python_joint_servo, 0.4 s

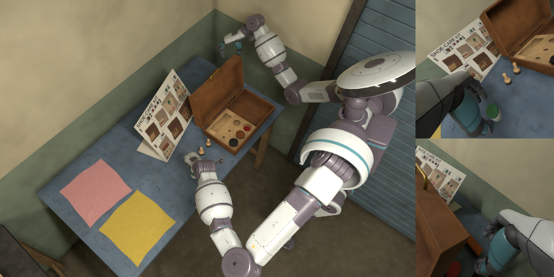R joints 45 14 16 86 30 -96 -29, 768 -386 206, -3 12 -99, 94 35 1, 60, tips 22 17 153, 30 98 155, 6 98 155. L joints 35 68 -47 119 45 -49 30, 559 306 96, 1 0 -100, -93 37 0, 56, tips 21 -20 153, 30 -96 155, 6 -96 155. Torso joints 554. Base. Camera 103 888 1608, 28 -44 -85, -84 -54 0
right.servo_j([0.794, 0.246, 0.283, 1.498, 0.532, -1.672, -0.498])
right.gripper.move(0.060)
right.move_thumb(0.022, 0.017, 0.153)
right.move_index(0.030, 0.098, 0.155)
right.move_middle(0.006, 0.098, 0.155)
left.servo_j([0.603, 1.191, -0.819, 2.075, 0.777, -0.849, 0.519])
left.gripper.move(0.056)
left.move_thumb(0.021, -0.020, 0.153)
left.move_index(0.030, -0.096, 0.155)
left.move_middle(0.006, -0.096, 0.155)
torso.move(0.554)
base.move(0.000, 0.000, 0.000)

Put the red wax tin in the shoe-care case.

right.servo_j([0.765, 0.269, 0.268, 1.405, 0.663, -1.680, -0.692])
right.move_thumb(0.022, 0.017, 0.154)
right.move_middle(0.006, 0.099, 0.155)
